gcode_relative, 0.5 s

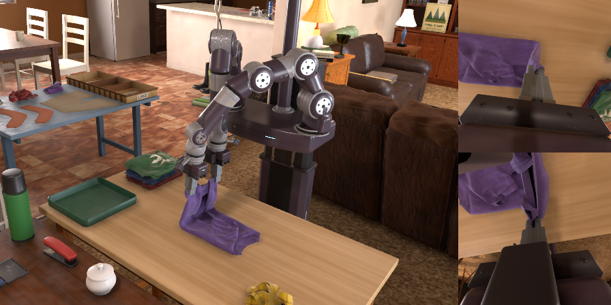R 299 -62 958, 0 0 -100, -6 -100 0, 4. L 434 -71 958, 1 -11 -99, -7 -99 11, 4. Base. Camera 1465 819 1711, -75 -53 -40, -59 80 5

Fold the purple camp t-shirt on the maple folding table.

T1 G91 G1 X0.6 Y1.8 Z0.6 A-0.1 B0.0 C0.0 S4.9
T2 G91 G1 X0.0 Y1.3 Z0.1 A0.0 B0.0 C0.0 S0.0
M100 (base) 4.8 97.2 0.0
